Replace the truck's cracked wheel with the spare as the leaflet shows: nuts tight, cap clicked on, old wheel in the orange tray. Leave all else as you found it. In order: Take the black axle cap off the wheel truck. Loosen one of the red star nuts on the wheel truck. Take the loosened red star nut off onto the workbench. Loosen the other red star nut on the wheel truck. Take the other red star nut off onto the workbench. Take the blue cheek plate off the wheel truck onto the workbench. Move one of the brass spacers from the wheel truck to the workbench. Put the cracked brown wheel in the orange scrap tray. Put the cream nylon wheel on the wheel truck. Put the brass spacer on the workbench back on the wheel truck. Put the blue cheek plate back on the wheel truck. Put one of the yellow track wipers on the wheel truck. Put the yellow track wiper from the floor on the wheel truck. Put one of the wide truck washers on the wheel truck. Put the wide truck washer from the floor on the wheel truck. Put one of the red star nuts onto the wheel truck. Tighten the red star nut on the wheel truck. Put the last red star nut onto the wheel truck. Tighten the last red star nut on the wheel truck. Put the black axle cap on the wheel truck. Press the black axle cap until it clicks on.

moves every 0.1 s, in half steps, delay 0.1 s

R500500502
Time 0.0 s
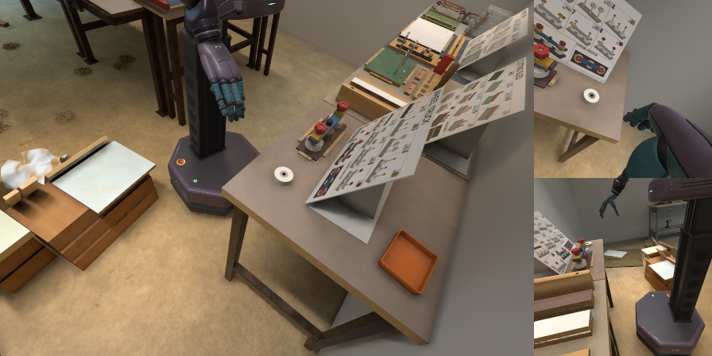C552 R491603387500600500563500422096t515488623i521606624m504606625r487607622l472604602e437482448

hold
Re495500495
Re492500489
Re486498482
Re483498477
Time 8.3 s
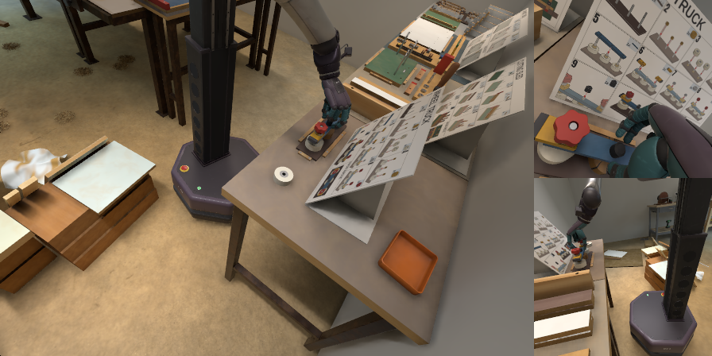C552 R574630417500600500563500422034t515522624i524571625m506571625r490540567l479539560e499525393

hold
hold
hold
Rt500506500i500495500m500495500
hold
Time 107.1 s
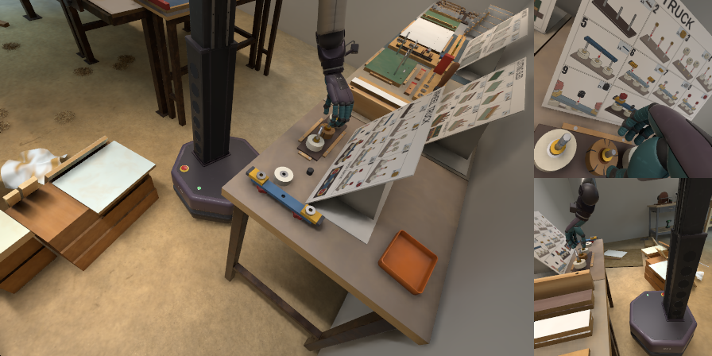C552 R575626416499600500556501417044t515517624i521576625m505576625r488577621l473579610e528500402

Rt500483501i497519501m500477480r500478488l502484496
Rt500476499i495522499m502471462r501467468l505468483
Rt500478498i495519497m502480458r502472454l506464462
Rr502486464l504478459
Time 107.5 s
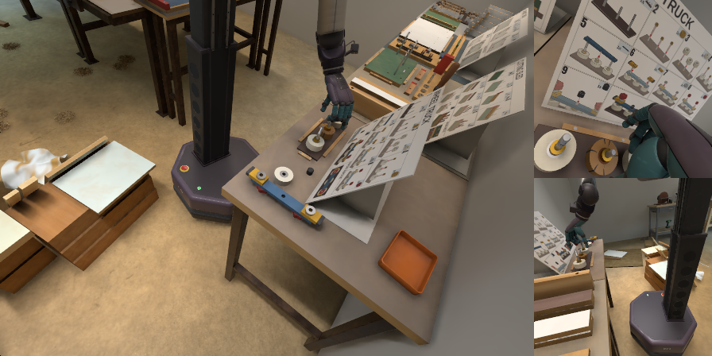C552 R575626416499600500556501417061t515497625i517598626m505547595r489547597l476552598e528500402

Ri499505499m500499489r501497482l501494474
Rm500500496l500500490
Rr500500498l501500498
R498500502t500515501i500489501r500501496l500501496
R498504502t500516500i500488501
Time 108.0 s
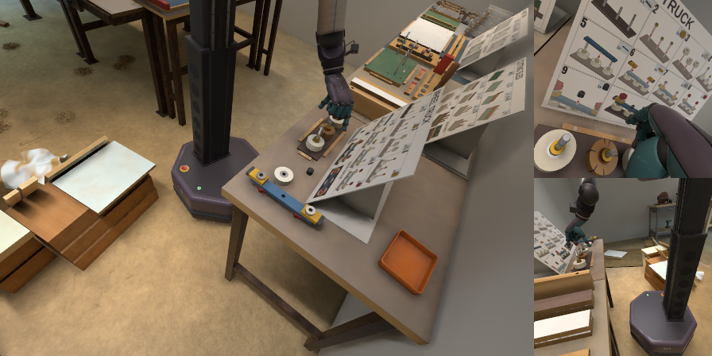C552 R575626416499600500556501417071t515488623i515604624m506544575r490539570l479538563e528500402

R498506500t500514498i500488499
R496506499t500509492i500489489
R496504499t501511485i501487482
R496504501t501509486i501489485
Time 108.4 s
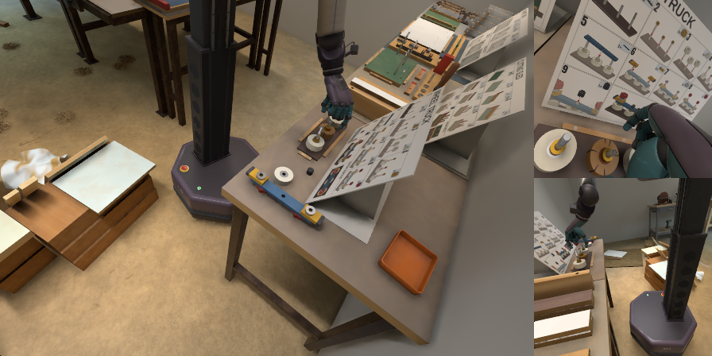C552 R575627416499600500556500417044t515507621i515587622m506544574r490540566l478539560e528500402

R498504500t501511490i501490493
R498506500t499502498i499500501
R498506500t500507498i501495498m500500498r500500498l501500498
R498506502t501504499i501496499m500499500r500500499l501500500
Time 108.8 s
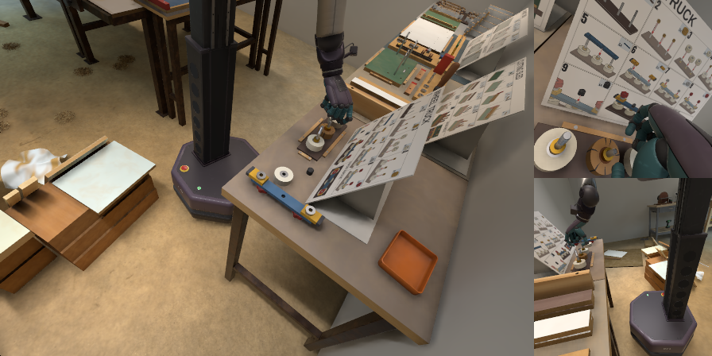C552 R575628416499600500556501417025t516519607i516574608m506544574r490540566l478539560e528501402

R498504502t501504499
R498504500m500500501r500500501
R498504500t500501500
R498506500t500499500i500498500
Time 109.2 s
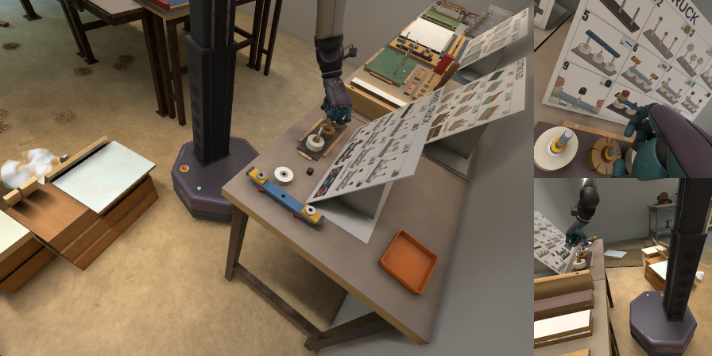C552 R575629416499600500556501417019t517523606i517570607m506543574r490540566l479539560e528502402

R498506500t500505498i501493497m500500498r500500498l500500498
R498506500t500501500i499500500m501500500r500501500l500499500
R496514499i499502501m500500501r500500501
R496532499m500500501r500500501l500500501
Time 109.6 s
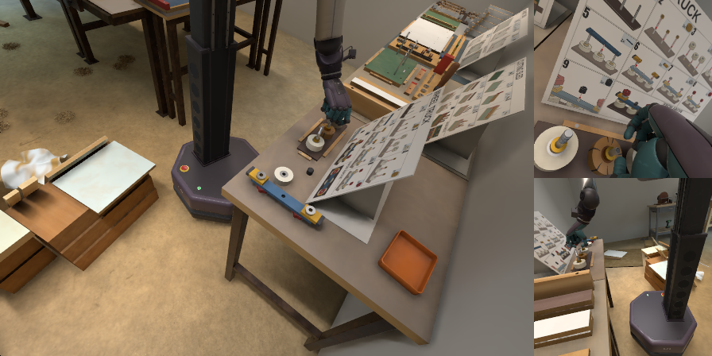C552 R575630416499600500556500417014t517525605i518566606m506543573r490540565l479539559e528503402

R496546499e503548494
R496550499e501556494
R496542499e501548496
R496528499e500532498
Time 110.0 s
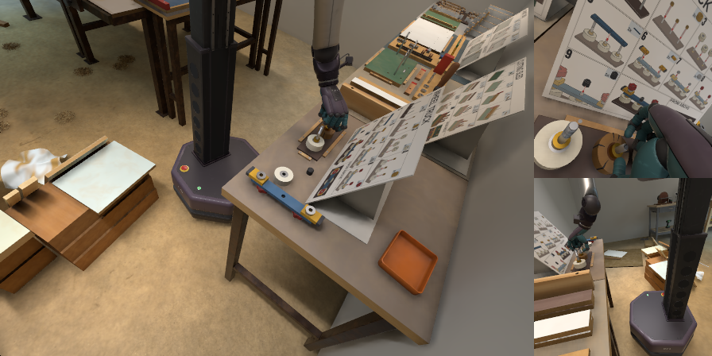C552 R575637416499600500556501417017t517524606i517569608m506543574r490540566l479539560e529510401

R498516500e502518500
Re500510500
Ri500501500
hold
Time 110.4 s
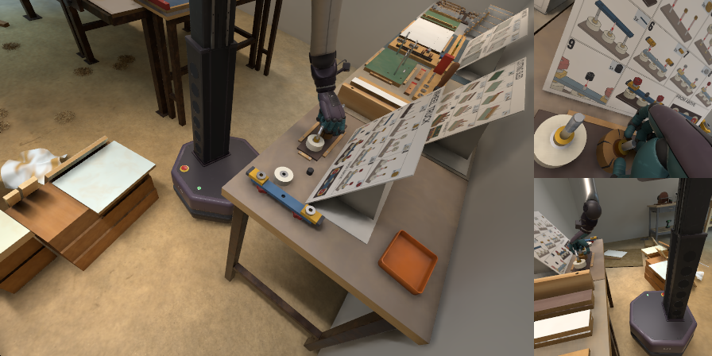C552 R574641416500600500556500417017t517524606i517569607m506543574r490540566l479539560e529514401

Ri500501501
hold
Rt501505500i500496501
hold
Ri500496501
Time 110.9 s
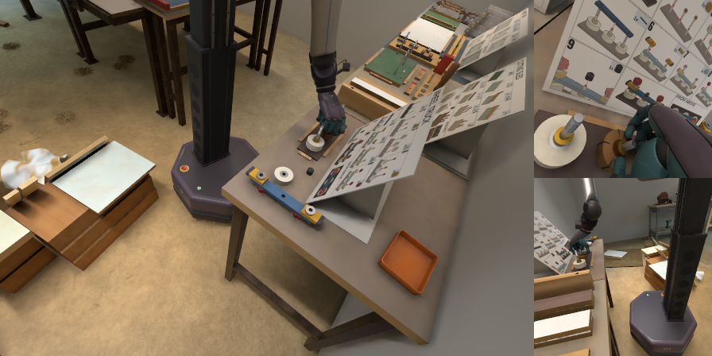C552 R575641415500600500556500417014t517526606i517567607m506543574r490540566l479539560e529514401

Rt500502500i500496501
Ri500496501
Rt500497500i501496500
R498502502500500500500i501495500
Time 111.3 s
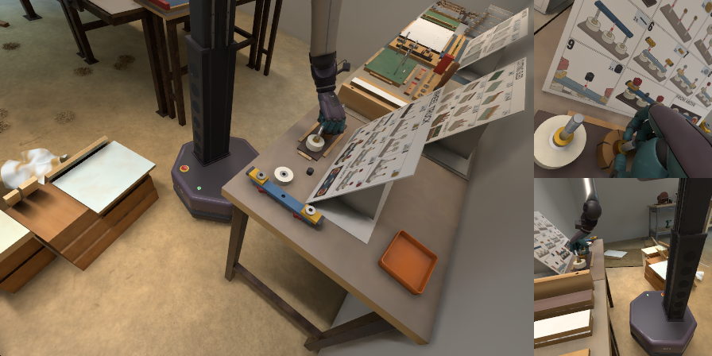C552 R575641415500600500556500417009t517529606i518563607m506543574r490540566l479539560e529514401

hold
Ri500496501
Ri500496501
Ri500501500
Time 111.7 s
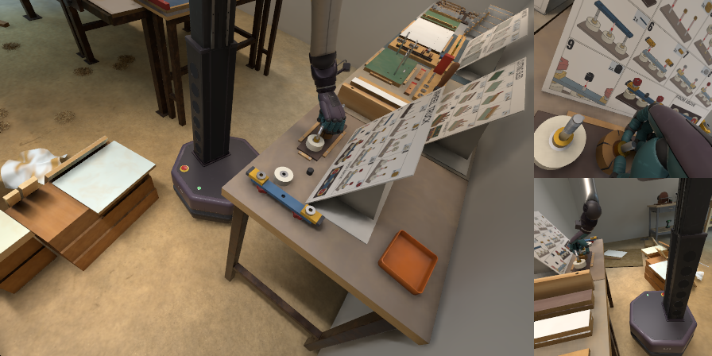C552 R575641415500600500556500417010t517526606i519558607m506543574r490540566l479539560e529514401

R495502503t500503499i500499499m500500499r500500499l500500499
Rt500504499i500498499m500500497r500500497l501500497
R495494503
R495486503t500503499i500497499m500500497r500500497l501500497
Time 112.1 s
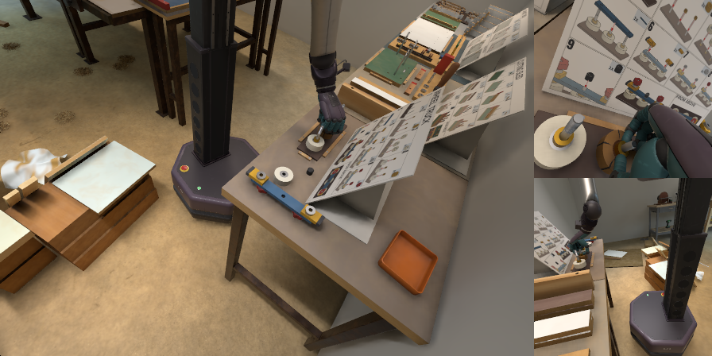C552 R575641415500600500556500417008t517528606i518558607m506543572r490540564l479539558e529514401

R498472502i501496498m500500497r500500497l500500497
R498460502i501495498m500500497r500500497
R498450502m500500497r500500497l500500498
R496444499m500500497l500501498
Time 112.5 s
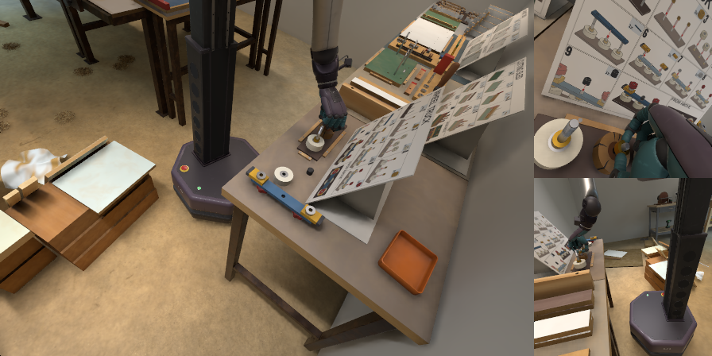C552 R574636416500600500556500417007t518529606i518559608m506544569r490540561l479539555e528511401

R487440492m500500497r500501498
R471440480
R444448457
R416460437t500501499m500501499r499501499l500501499e410446481
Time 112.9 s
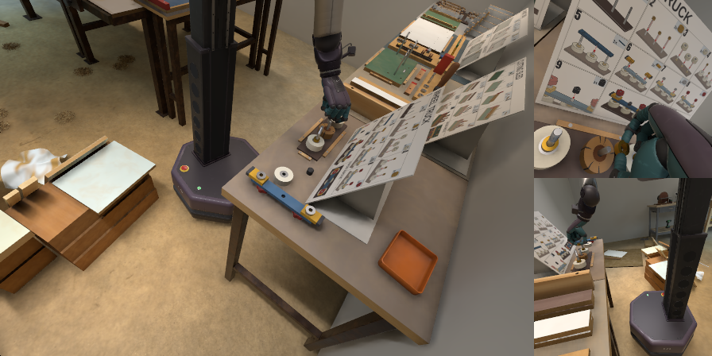C552 R572626414500600500556500417007t518529606i518559608m507544565r490541558l479540553e526501401

R396480422e392464476
R385500415e384484475
R387528415e387512473
R392552420
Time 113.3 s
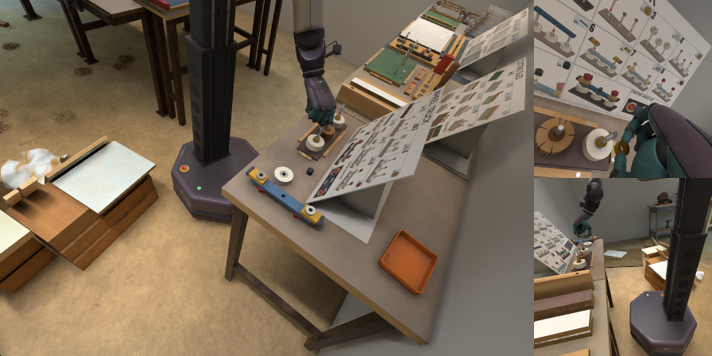C552 R555624401500600500556500417007t518529606i518558608m506545564r490541558l478541552e509493398

R409580432
R427600447
R452606467
R472598484e475600488
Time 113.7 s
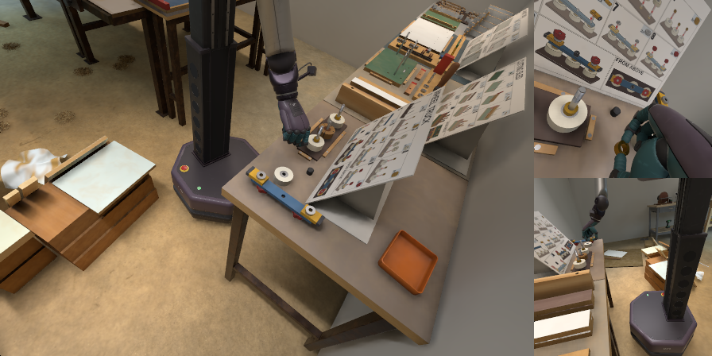C552 R540637389500600500556501417007t518529606i518558608m506545564r490541558l478541552e494502394

R489574494
R494550499
R498524502
R500510502
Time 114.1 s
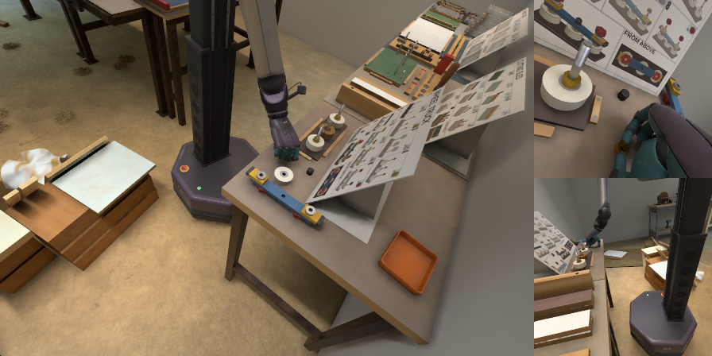C552 R537650388500600500556500417007t518529606i518558608m506545564r490541558l478541552e490516392

hold
hold
R500498502t499501500i500496498r500501500
Rt500501500i500499499r500501500
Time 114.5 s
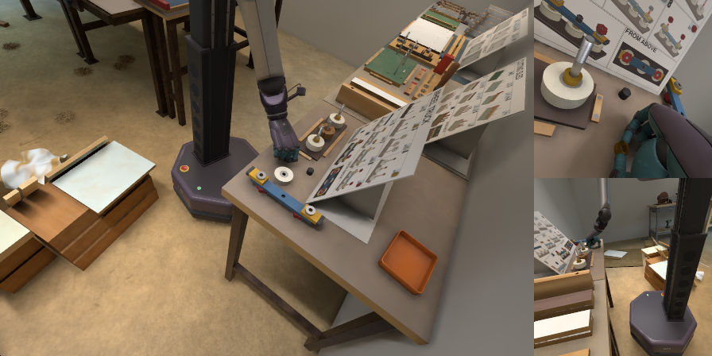C552 R537651388500600500556500417007t518529606i518558608m506545564r490542558l478541552e490518392

Rt500499500i500501500r500499500
R500496502t500497500i500503500r500499500
R500490502t500494500i500505500
R500482502t497484504i498520499m500499504r500500503l500499503
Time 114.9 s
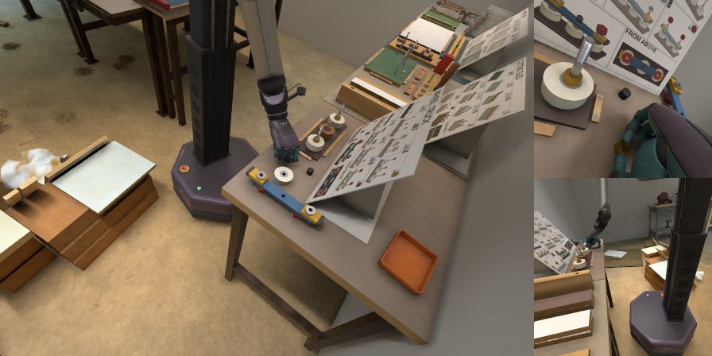C552 R538650388500600500556500417011t518527606i518561608m506545564r490541558l478541552e491518392

R500472502t498483512i497526513m500499507r500500504
R500462502t498483516i497520516m500499507
R502444502500496500500t499491511m500500505r500500502l500500502
R505426507500492500500i500503504m500500503r500500502
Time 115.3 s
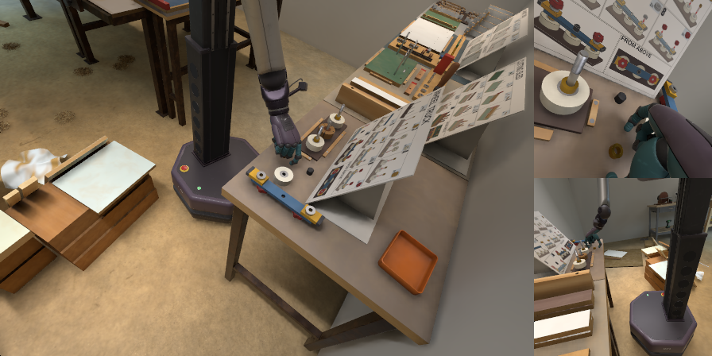C552 R538645388500600500556500417044t515506621i515588622m506543572r490541561l478540555e491514392

R516406514500486500500t500499501r500500502l501500502e498408514
R529394524500480500500r500500502
R549398539500476500500r500500502l500500502
R567412554500474500500r500500502l500500502
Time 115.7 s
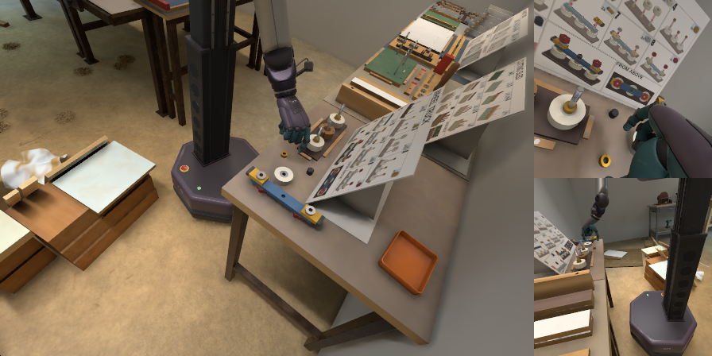C552 R541630390500600500563500422047t515504624i515590624m506543574r490541564l479540557e491499394

R583436569500472500500
R594456576500472500500r500499501l501499501
R599480581500470500500
R601500581500470500500e589510515
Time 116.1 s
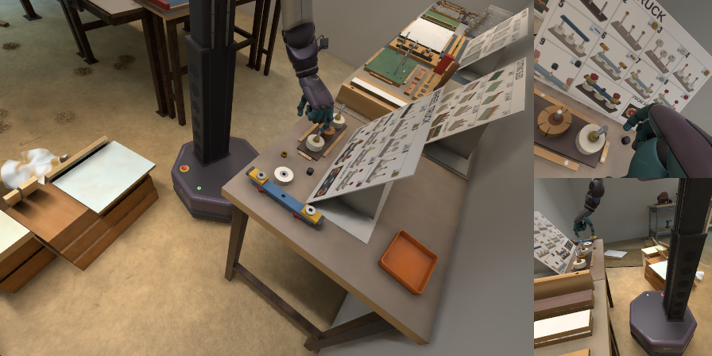C552 R555619401500600500575500433047t515504624i515590624m506543574r490540566l479539559e501487399

R594518576500470500500
R581532566500470500500
R558536549500472498500
R538536532500476498500
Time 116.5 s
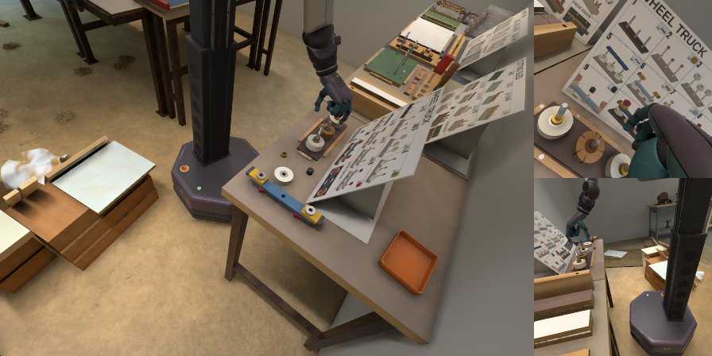C552 R571622413499600500585500448047t515504624i515590624m506543574r490540566l479539559e516490401

R518524515500484498500
R505512507
hold
hold
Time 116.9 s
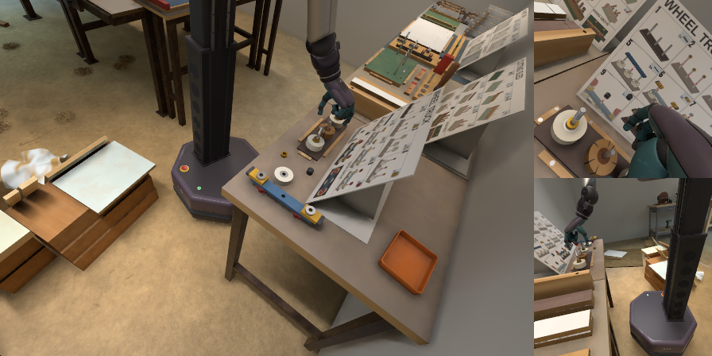C552 R575626416500600500590500456047t515504624i515590624m506543574r490540566l479539559e520496400

hold
Ri500501500m500500501
Rt500496501i502505501m499501512
Rt500490501i505510501m498514535
Rt500486500i506513500m499537546
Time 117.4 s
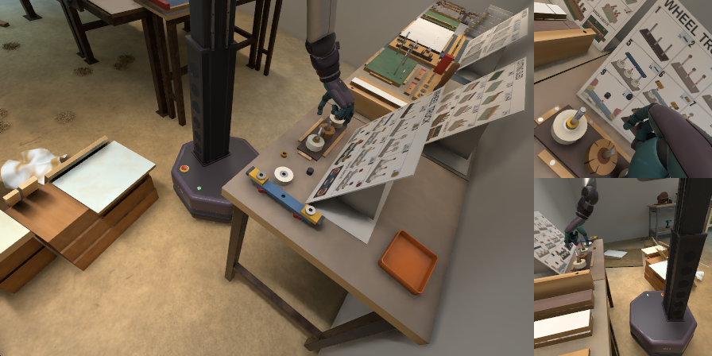C552 R575627416500600500590500456052t515502624i516593625m506543582r490540566l479539559e520496400

Rt500488499i506507500m501557536
Ri504505499m502546515
Rm501528502
hold
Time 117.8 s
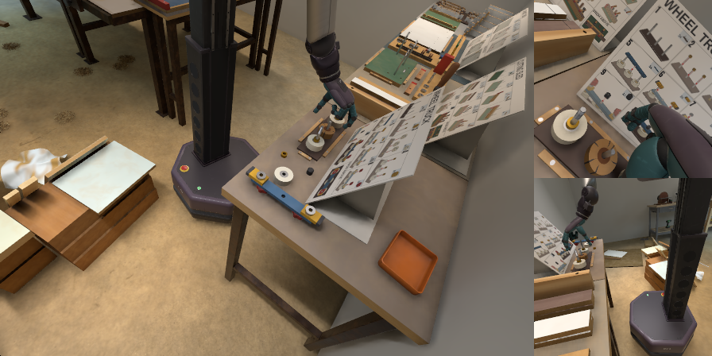C552 R575627416500600500590500456096t515488623i523604625m506600626r490540566l479539559e520496400

hold
hold
R498516502t500517502i500484502m500488500
R498532502
R497550504m500489500
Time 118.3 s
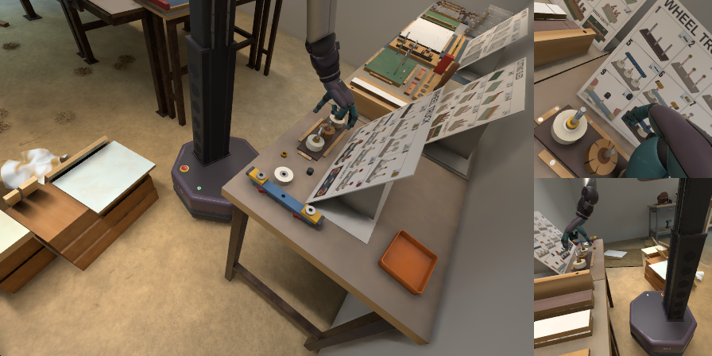C552 R575627416500600500590500456096t515492624i523601625m506603626r490540566l479539559e520496400

R500554502t500502500i500498500
R499554504t500500499i500499500m500495500
R498548502t500502500i500501500m500499500
R498536502t500507500i500499500m500498500r500500497l500500498
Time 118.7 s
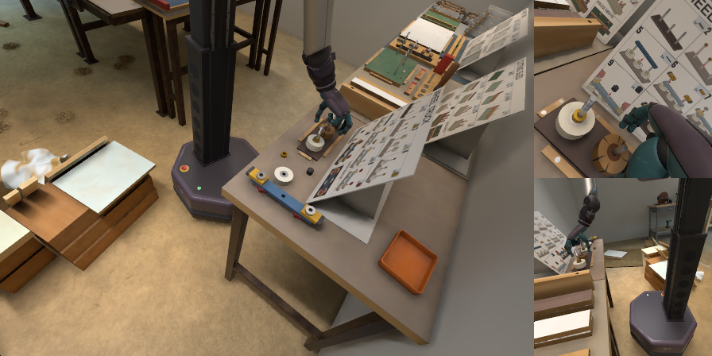C552 R575636417500600500590500456072t515504625i523590626m506592626r490540566l479539559e521505398

R498522502t500501500i500502500r500501500l500500501
R498510500t500504500i500499500m500497500r500500499l500500499
Rt500496500m500499500r500500502l500500501
Rt500497500i500499499
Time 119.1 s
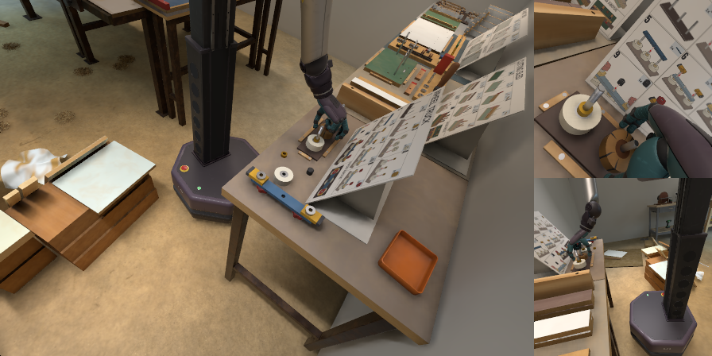C552 R575641417500600500590500456068t515507625i523591626m506590626r490541565l479539559e522510398

hold
hold
Rt500511500i500490500m500488500
Ri500487500
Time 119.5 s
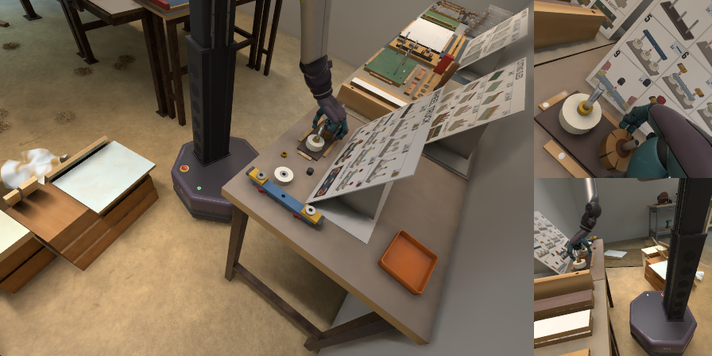C552 R575641417500600500590500456069t515505625i523589625m506589626r490540566l478539559e522511398

Rt500510500i500488500m500489500
Rt500498500i500499500
Rt500506499i500498500m500497499r500500499l501500499
Rt501515498i499494499m500494498r500500497l501500497
Rt501522496i499490499m500491497
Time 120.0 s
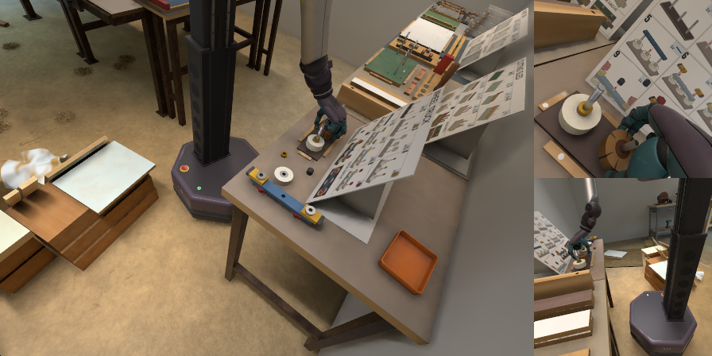C552 R575641416500600500590500456052t515512625i524580625m506578626r490540566l479539559e522511398

Rm500490497r500500497l501500497
R500494502t501522496i499487498m500487497r500500497l501500497
R500488502r500500497
R500478502r500500497l500500498
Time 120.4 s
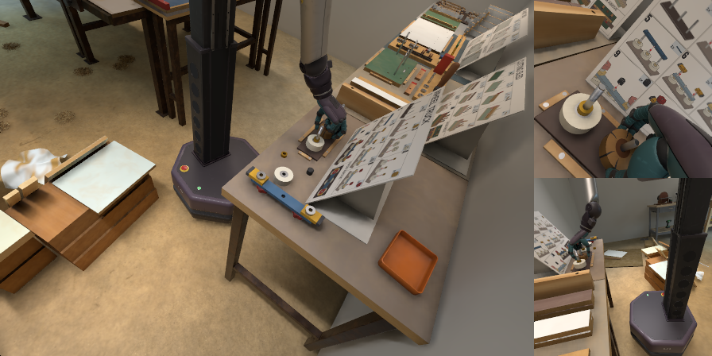C552 R575641417500600500590500456049t515515624i524579625m506578625r490540562l479539555e522511398

R498468502r500501497l500500498e494470501
R498456502e492458503
R498444502e493448507
R498438502t502522496r500501498l500501499e491440509
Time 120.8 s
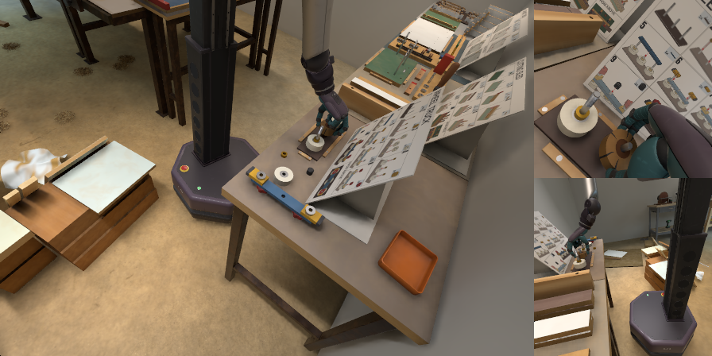C552 R575636417500600500590500456048t515515624i524578625m506578625r490541559l479539553e521506398

R498436502
R495438495500492500500
R488444484500478500500r499501499l500501499
R473448464500464500500
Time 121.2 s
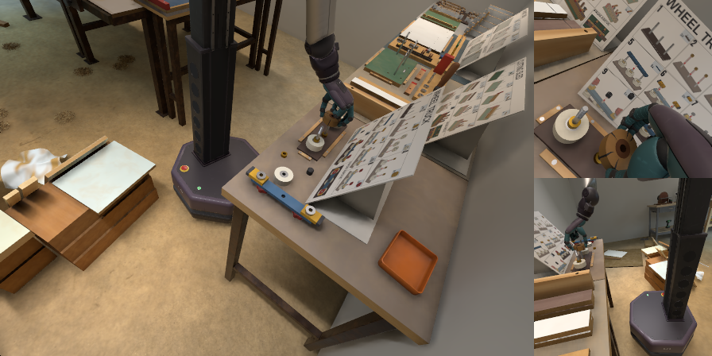C552 R575626417500600500590500456048t515515624i524578625m506577625r490541557l479540552e519496400

R454450441500458500500
R437454420502456500500
R427458406500458500500
R420464397500460500500
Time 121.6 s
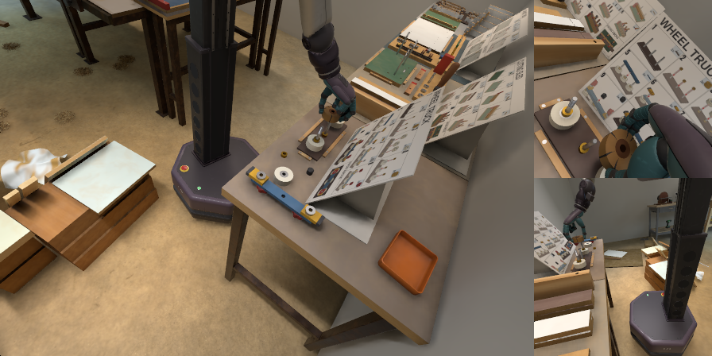C552 R569618409500600500597500477048t516514624i524578625m506577625r490542556l478541551e502488398

R417468393500462500500
R415470391500464500500e318574512
R415474391500464500500e347580520
R417478393500464500500
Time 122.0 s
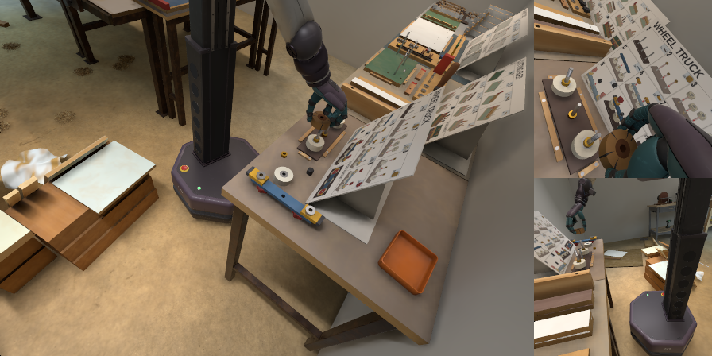C552 R555612391500600500600500501048t516514624i524578625m506577625r490542556l478541551e470495398

R418484395500462500500
R423490402500460500500
R430496411502458500500
R446504429502458500500
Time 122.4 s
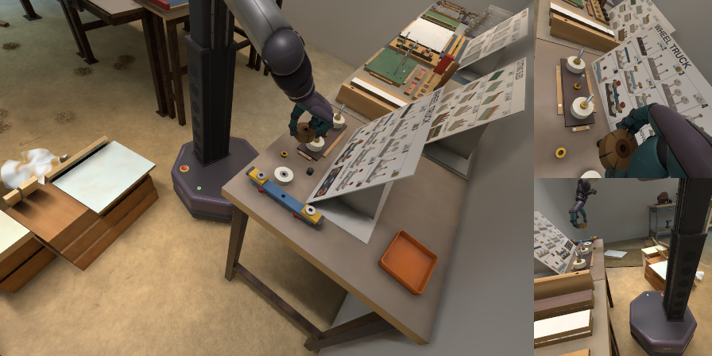C552 R541609373500600499597500523048t516514624i524578625m506577625r490542556l478541551e453508401

R463512452500460500500
R479512475500468500500
R489508490
hold
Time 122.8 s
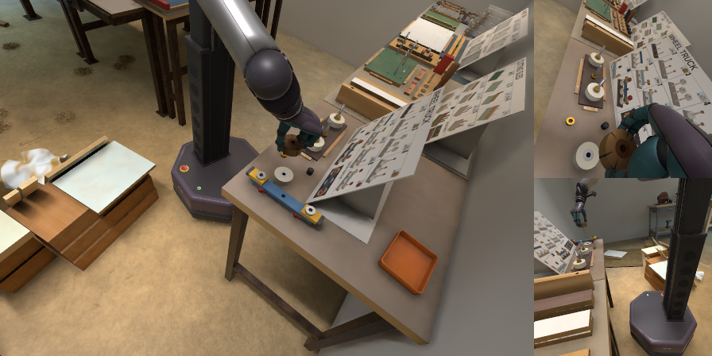C552 R533611362500600500589500545048t516514624i524578625m506577625r490542556l478541551e455516400

hold
hold
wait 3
R501498504
hold
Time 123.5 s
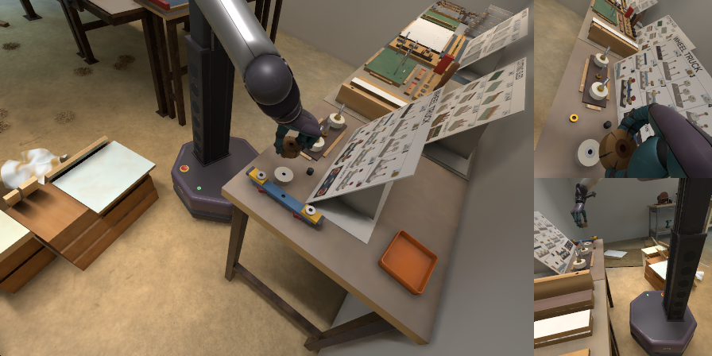C552 R533611362500600500588500547048t516514624i524578625m506577625r490542556l478541551e455517400

hold
hold
hold
B506498500
B518494500
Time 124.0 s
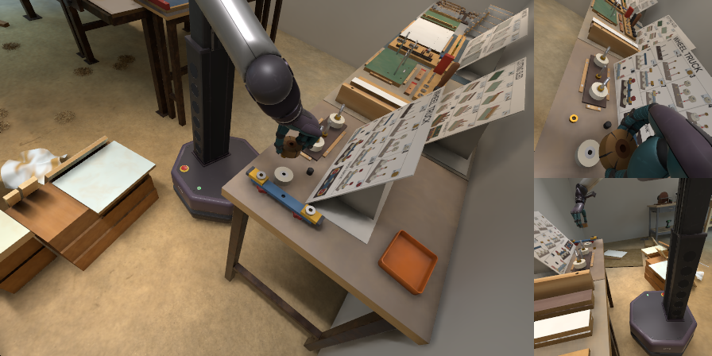C552 R533611362500600500588500547048t516514624i524578625m506577625r490542556l478541551e455517400

B531490500
Rt500522496r500501499l500501500 B542487500
B550485499
B556483499
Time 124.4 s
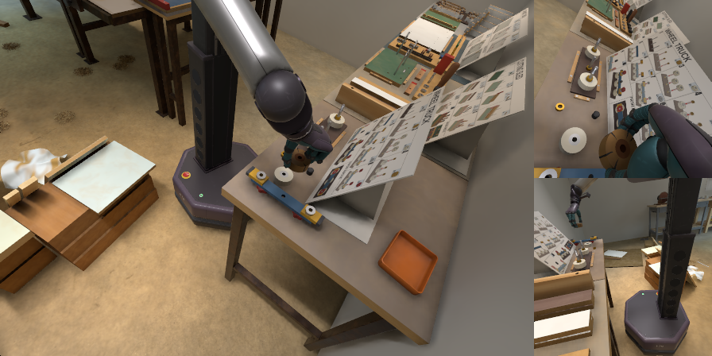C552 R538611349500600500588500547048t515514624i524578625m506577625r490543556l478542551e460517388

B558482500
B557482500
B554483499
R499496506 B548485499
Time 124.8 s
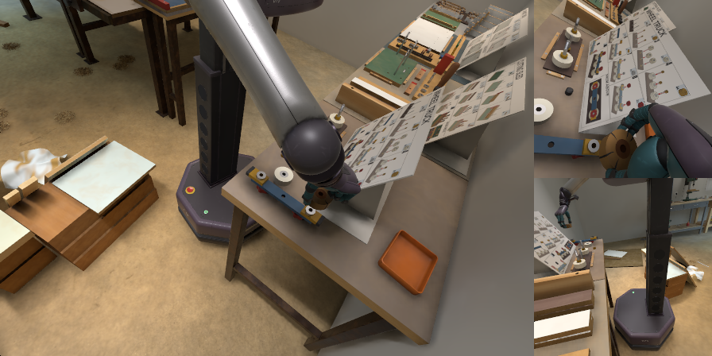C552 R548612324500600500588500547048t515514624i524578625m506577625r490543556l478542551e469517365

B539488500
B527491500
B514495500
hold
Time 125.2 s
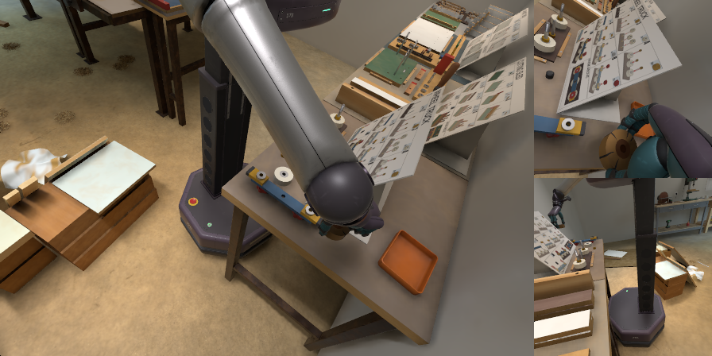C552 R554612309500600500588500547048t515514624i524578625m506577625r490543556l478542551e475517348

hold
hold
hold
hold
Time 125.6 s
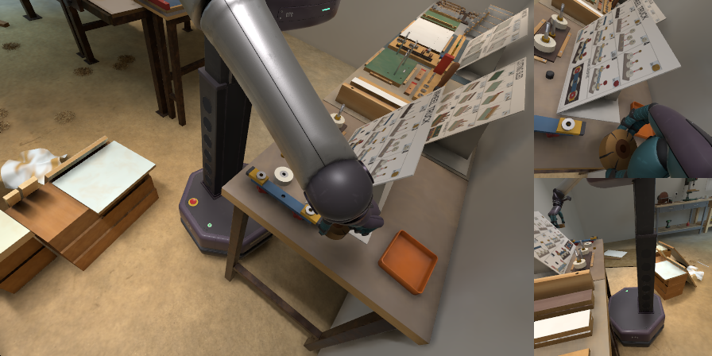C552 R553611310500600500588500547048t515514624i524578625m506577625r490543556l478542551e476517348

hold
hold
hold
R500502502
R500514502e502516500
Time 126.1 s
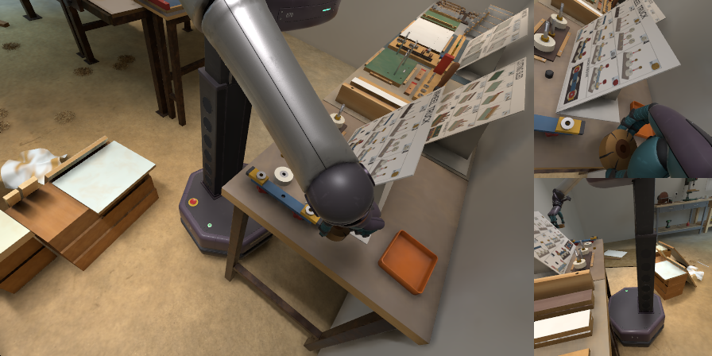C552 R553611310500600500588500547048t515514624i524578625m506577625r490543556l478542551e476517347

R500532502e502534500
R501550504e500554500
R502560502e502562500
R500568502e502568498
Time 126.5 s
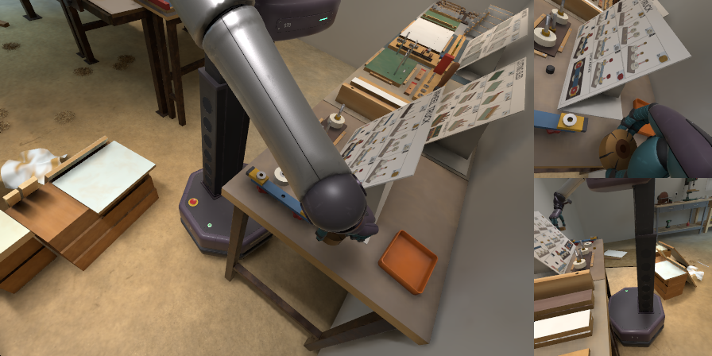C552 R554618310500600500588500547048t515514624i524578625m506577625r490543556l478542551e476522347

R500562502e502560498
R499550504e502552500
R500540502e500544500
R500530502e498538502
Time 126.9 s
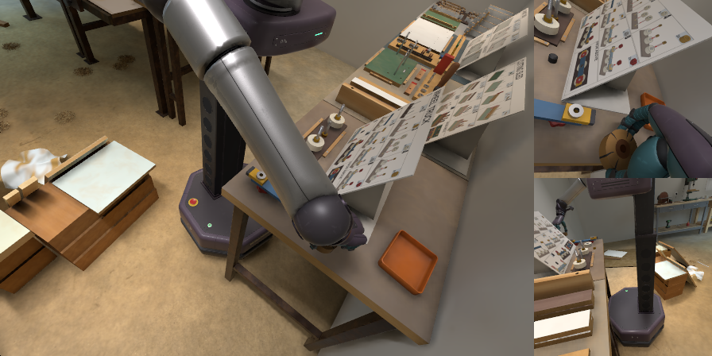C552 R554628310500600500588500547048t515514624i524578625m506577625r490543556l478542551e476532347

hold
hold
hold
hold
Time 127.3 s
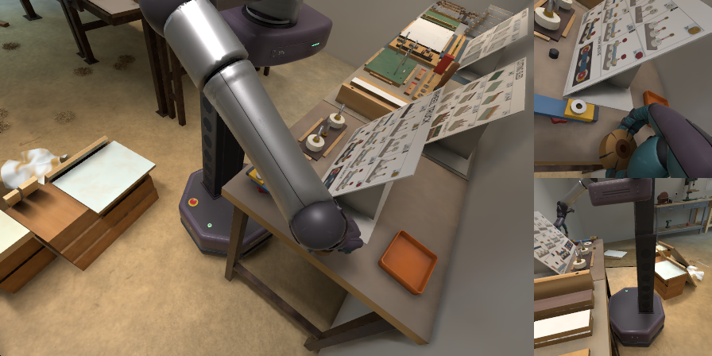C552 R554631309500600500588500547048t515514624i524578625m506577625r490543556l478542551e476537347

R519500497
R542500488
R572500478
R589502471
R600502466t502522496i498488498m501488497
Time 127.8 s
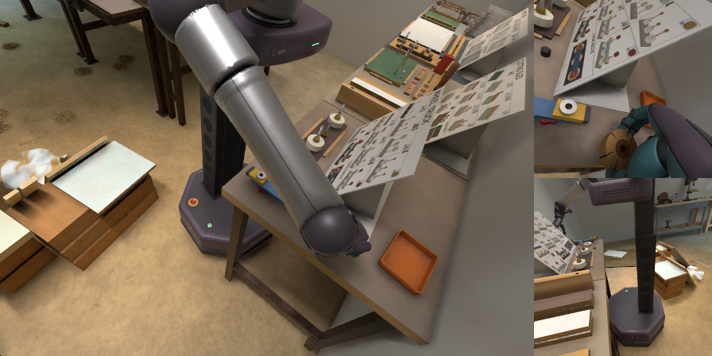C552 R559632307500600500588500547048t515514624i524578625m506577625r490543556l478542551e481538345

R604500465
R608500469
R607502475498498500500
R605504485
